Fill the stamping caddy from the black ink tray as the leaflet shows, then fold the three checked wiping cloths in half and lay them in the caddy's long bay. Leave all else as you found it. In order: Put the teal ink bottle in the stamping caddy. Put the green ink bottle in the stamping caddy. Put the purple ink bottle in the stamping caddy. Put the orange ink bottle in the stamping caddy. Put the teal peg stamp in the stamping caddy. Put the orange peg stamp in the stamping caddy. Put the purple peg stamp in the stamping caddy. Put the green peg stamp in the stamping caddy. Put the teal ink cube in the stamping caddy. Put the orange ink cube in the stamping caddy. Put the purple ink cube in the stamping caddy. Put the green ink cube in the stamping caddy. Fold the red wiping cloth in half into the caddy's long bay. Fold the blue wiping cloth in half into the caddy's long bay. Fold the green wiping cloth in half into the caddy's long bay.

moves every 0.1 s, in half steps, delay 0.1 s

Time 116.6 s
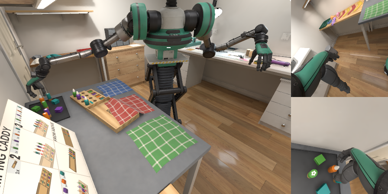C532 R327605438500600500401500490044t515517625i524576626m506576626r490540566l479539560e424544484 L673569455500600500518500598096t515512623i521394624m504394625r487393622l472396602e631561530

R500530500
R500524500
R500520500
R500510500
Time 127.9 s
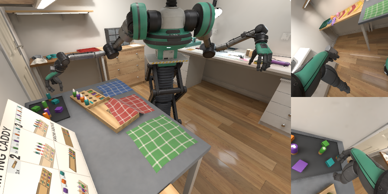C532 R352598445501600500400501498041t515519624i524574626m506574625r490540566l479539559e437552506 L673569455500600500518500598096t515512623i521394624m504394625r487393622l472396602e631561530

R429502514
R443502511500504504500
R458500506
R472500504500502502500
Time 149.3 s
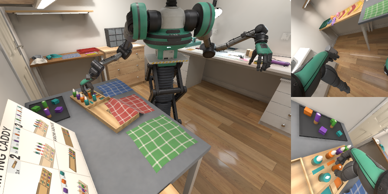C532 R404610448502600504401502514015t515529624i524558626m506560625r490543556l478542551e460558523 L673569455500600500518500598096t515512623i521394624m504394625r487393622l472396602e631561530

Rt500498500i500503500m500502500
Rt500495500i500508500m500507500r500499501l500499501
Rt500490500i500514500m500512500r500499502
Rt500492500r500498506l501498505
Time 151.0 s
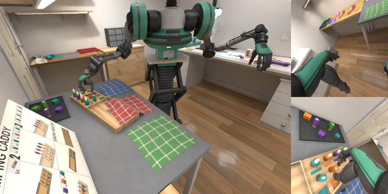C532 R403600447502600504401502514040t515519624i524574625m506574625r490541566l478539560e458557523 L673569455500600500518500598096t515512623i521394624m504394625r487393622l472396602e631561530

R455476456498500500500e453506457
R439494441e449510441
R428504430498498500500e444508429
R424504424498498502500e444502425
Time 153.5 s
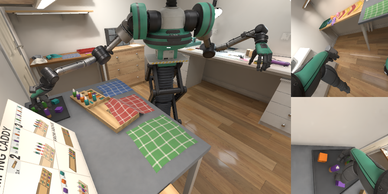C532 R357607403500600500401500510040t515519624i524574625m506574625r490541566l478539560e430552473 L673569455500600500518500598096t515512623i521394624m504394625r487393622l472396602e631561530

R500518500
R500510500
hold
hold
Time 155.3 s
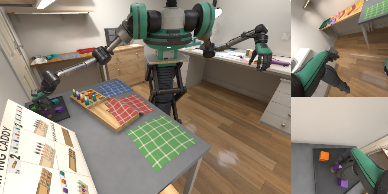C532 R357610403500600500401500510015t515530624i524558626m507562625r490541566l478539559e430553472 L673569455500600500518500598096t515512623i521394624m504394625r487393622l472396602e631561530

Rt501514497m500494498l501500497
Rr500500497
R500492500r500500497l501500498
R500484500t501513496m500493497l500500498
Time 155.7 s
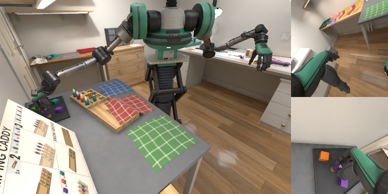C532 R357610403500600500401500510014t515531625i524559625m506562626r490540563l479539557e430553472 L673569455500600500518500598096t515512623i521394624m504394625r487393622l472396602e631561530

R500470500r500500497l500500498
R502456502
R509446514t501514496m499493497r500501497l500501498e491490527
R522444531l500501498e495496546
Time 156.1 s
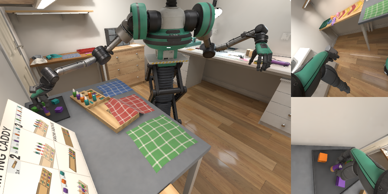C532 R357604404500600500401500510014t515531625i524559625m507562626r490540560l479539554e429552473 L673569454500600500518500598096t515512623i521394624m504394625r487393622l472396602e631561530

R533442548t501515495i499493498m499492497r500501498l500501498
R542440564t501517494i499492497r499501498l500501498
R550450573t501518494m500491496
R557474583r500501499l500501499
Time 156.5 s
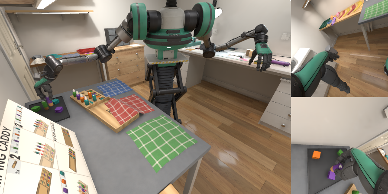C532 R364592412499600500401499510013t515532624i524559625m506562626r490541557l478541552e430553485 L673569455500600500518500598096t515512623i521394624m504394625r487393622l472396602e631561530

R559492589500502500500r500502499
R559498591502502502500e553514591
R561500591502500502500e557506591
R561500591e563502589
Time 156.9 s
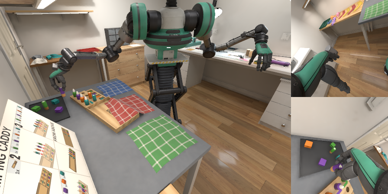C532 R377588432498600500401498510013t515532624i524558625m506562625r490543556l478542551e442557508 L673569454500600500518500598096t515512623i521394624m504394625r487393622l472396602e631561530

R561502591502500500500e571500586
R561502591e577492582
R555516579502500500500e574488570
R539540558e565492550
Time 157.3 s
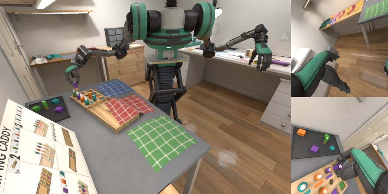C532 R388588448497600500401497510013t515532624i524558625m506562625r490543556l478542551e454556521 L673569455500600500518500598096t515512623i521394624m504394625r487393622l472396602e631561530

R524556535e548498529
R511558517e531504512
R502550506e516506503
R500536500
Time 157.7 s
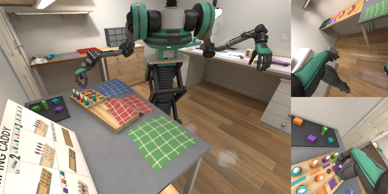C532 R394598457497600501401497510013t515532624i524558625m506562625r490543556l478542551e464556528 L673569455500600500518500598096t515512623i521394624m504394625r487393622l472396602e631561530

R500526500
R502520500
R502514500
R500506500
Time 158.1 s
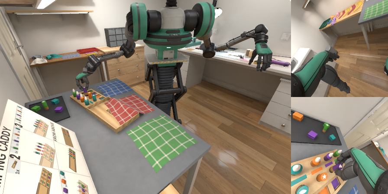C532 R394604457497600501401497510013t515532624i524558625m506562625r490543556l478542551e466557528 L673569455500600500518500598096t515512623i521394624m504394625r487393622l472396602e631561530

hold
hold
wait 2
R500500500502500500500
hold
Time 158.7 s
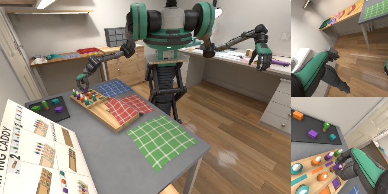C532 R394605457497600501401497510013t515532624i525558625m506562625r490543556l478542551e466557527 L673569455500600500518500598096t515512623i521394624m504394625r487393622l472396602e631561530

R502502498502500500500
R502502498502500500500
R500500498502500500500
R500500500502500500500
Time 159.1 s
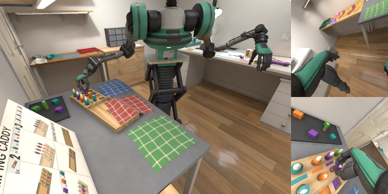C532 R394606457497600503401497510013t515532624i525558625m506562625r490543556l478542551e465557527 L673569455500600500518500598096t515512623i521394624m504394625r487393622l472396602e631561530

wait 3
R500500500
R500502500
R500504500
R502504500
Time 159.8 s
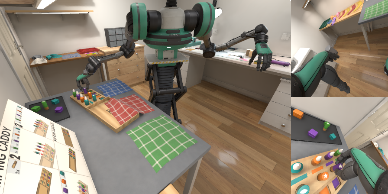C532 R394606457497600503401497510013t515532624i525558625m506562625r490543556l478542551e465557527 L673569455500600500518500598096t515512623i521394624m504394625r487393622l472396602e631561530

R502504500
R500506500
R500506500
R500504500
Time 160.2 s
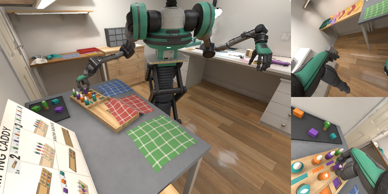C532 R394607457497600503401497510013t515532624i525558625m506562625r490543556l478542551e466558527 L673569455500600500518500598096t515512623i521394624m504394625r487393622l472396602e631561530

R500502500
hold
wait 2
R500502500
R500506500
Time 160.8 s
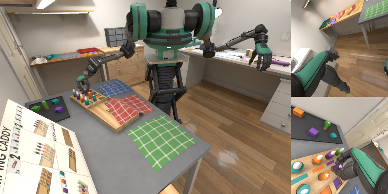C532 R395608457497600503401497510013t515532624i525558625m506562625r490543556l478542551e466558527 L673569455500600500518500598096t515512623i521394624m504394625r487393622l472396602e631561530

R500508500
R500508500
R500506500
R500506500
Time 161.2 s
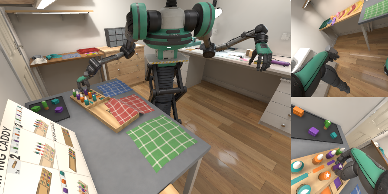C532 R394609457497600503401497510013t515532624i525558625m506562625r490543556l478542551e466558526 L673569455500600500518500598096t515512623i521394624m504394625r487393622l472396602e631561530

hold
hold
Rt502513496i498494498m500492497
Rt501504499i499498499m500497499
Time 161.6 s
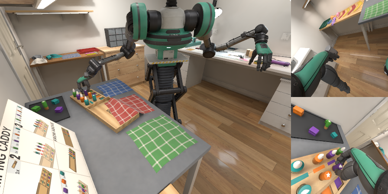C532 R395610457497600503401497510013t515532624i524558625m506562625r490543556l478542551e466558526 L673569455500600500518500598096t515512623i521394624m504394625r487393622l472396602e631561530

Rt500499500i500501500m500501500
Rt500499500i500501500
Rt500499500i500502500m500502500
Rt500498500i500502500m500502500
Rt500495500i500508500m500506500r500499501l500499501
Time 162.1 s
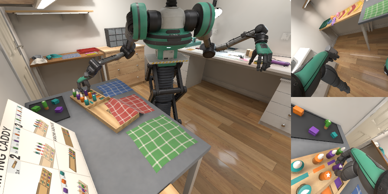C532 R394610457497600503401497510017t515530624i524560625m506564626r490543556l478542551e466558526 L673569455500600500518500598096t515512623i521394624m504394625r487393622l472396602e631561530

Rt500489500i500513500m500511500r500499502
Rt500491500m500509500r500498506l501498505
Rm500505500r500499504l501499503
Ri499502500r500498507l500500504
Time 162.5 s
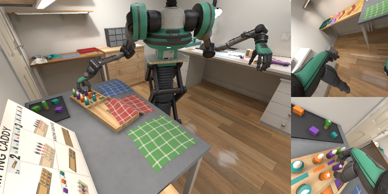C532 R395610457497600503401497510036t515521624i524572625m506573626r490542558l478540553e466558526 L673569455500600500518500598096t515512623i521394624m504394625r487393622l472396602e631561530

Rr500499505l500499504
hold
Rr500500502l501499503
hold
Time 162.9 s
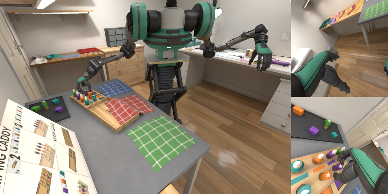C532 R394610457497600503401497510040t515519624i523574625m506574626r490540565l478539558e466558526 L673569455500600500518500598096t515512623i521394624m504394625r487393622l472396602e631561530

hold
R500490500
R500476500
R500460500e488490507
R498452496e484488505
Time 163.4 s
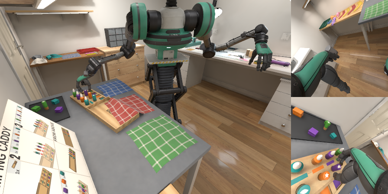C532 R395606457497600503401497510040t515519624i523574625m506574626r490540566l479539559e465557527 L673569455500600500518500598096t515512623i521394624m504394625r487393622l472396602e631561530

R487450491e476492495
R473456483
R452476469
R433492456498500498500
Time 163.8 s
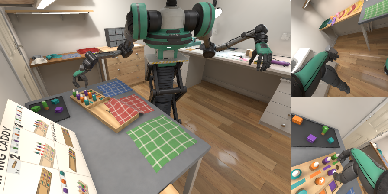C532 R389597454497600503401497510040t515519624i523574625m506574626r490540566l479539559e459557524 L673569455500600500518500598096t515512623i521394624m504394625r487393622l472396602e631561530

R417502449
R411504445e430500436
R409502443498500500500e430492432
R409502441e434488428
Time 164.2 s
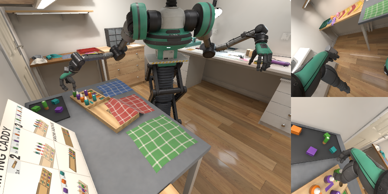C532 R371598442499600502401499510040t515519624i523574625m506574626r490540566l479539559e445557511 L673569455500600500518500598096t515512623i521394624m504394625r487393622l472396602e631561530

R409502443498500500500
R411504445498500500500
R417504449
R427504454498500500500
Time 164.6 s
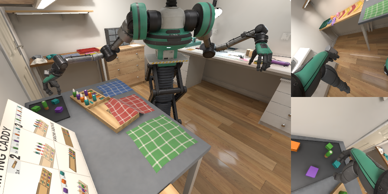C532 R355598432500600501401500510040t515519624i523574625m506574626r490540566l479539559e435555498 L673569455500600500518500598096t515512623i521394624m504394625r487393622l472396602e631561530

R440502461
R452502471
R467502480
R479500487
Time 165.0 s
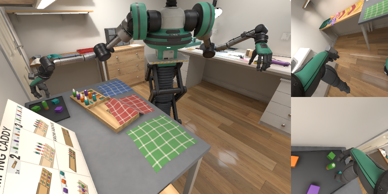C532 R343599425501600501401501511040t515519624i523574625m506574626r490540566l479539559e428550485 L673569454500600500518500598096t515512623i521394624m504394625r487393622l472396602e631561530

R490500493
hold
hold
hold
R500510502
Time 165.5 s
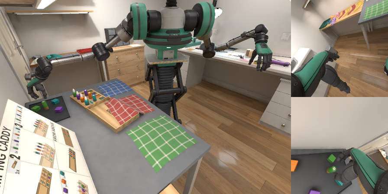C532 R341599424500600500401500510040t515519624i523574625m506574626r490540566l479539559e427549482 L673569455500600500518500598096t515512623i521394624m504394625r487393622l472396602e631561530

R500518502
R500526500
R500528500
R500532500e502502498
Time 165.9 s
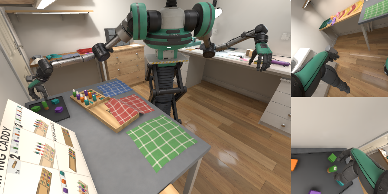C532 R341602424500600501401500510040t515519624i523574625m506574626r490540566l479539559e427549481 L673569455500600500518500598096t515512623i521394624m504394625r487393622l472396602e631561530

R502530500e500502498
R500526500
R500518500
R500510500
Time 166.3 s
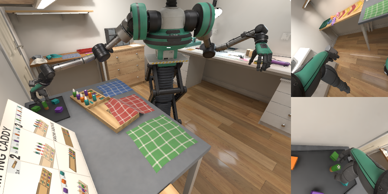C532 R341608424500600501401500510040t515519624i523574625m506574626r490540566l479539559e427550480 L673569455500600500518500598096t515512623i521394624m504394625r487393622l472396602e631561530

hold
hold
hold
Rt500505500i500495500m500494500
hold
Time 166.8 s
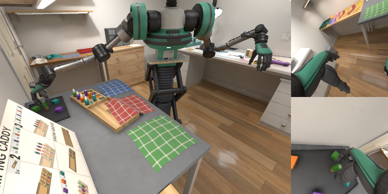C532 R341610424500600500401500510040t515519624i523574625m506574626r490540566l479539559e428550480 L673569455500600500518500598096t515512623i521394624m504394625r487393622l472396602e631561530

Rt500505500m500494500
Rt500504500i500495500m500494499
Rt500504500m500494500
Rt500504500i500495500m500494500
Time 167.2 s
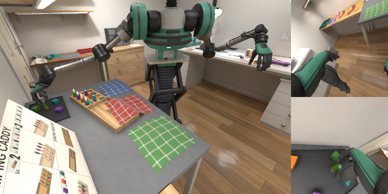C532 R341610424500600500401500510025t515526624i523566625m506565625r490540566l479539559e428550480 L673569455500600500518500598096t515512623i521394624m504394625r487393622l472396602e631561530

Rt500505500i500495500m500495500
Rt500505500i500495500m500494500
Rt500502500i500495500m500497500
Rt500499500i500495500m500500499
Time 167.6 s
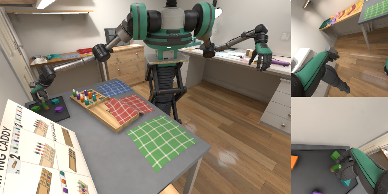C532 R341610424500600500401500510017t515529625i523561625m506561626r490540566l479539559e428550480 L673569455500600500518500598096t515512623i521394624m504394625r487393622l472396602e631561530

Ri500495500m500500499
Rt500505499i500499500m500497499
Rt501513497i499498499m500493498r500500498l500500499
Rt501514496i499498498r500500497l501500497
